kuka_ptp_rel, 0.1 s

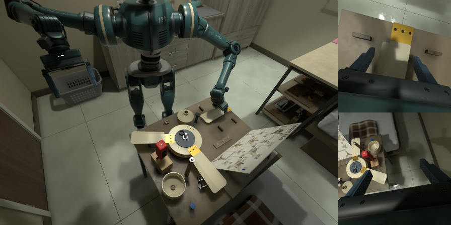R joints -17 108 32 121 -85 54 25, 473 -301 1238, 64 22 -74, 33 -94 1, 110. L joints 26 63 -63 100 -138 89 151, 313 442 809, -16 45 -88, 94 34 0, 87. Torso joints 496. Base. Camera 932 -88 1607, -62 16 -77, 21 98 4

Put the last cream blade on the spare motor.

L: PTP_REL {A1 -0.52, A2 -0.41, A3 -0.25, A4 -1.60, A5 -0.45, A6 -1.45, A7 -0.38}
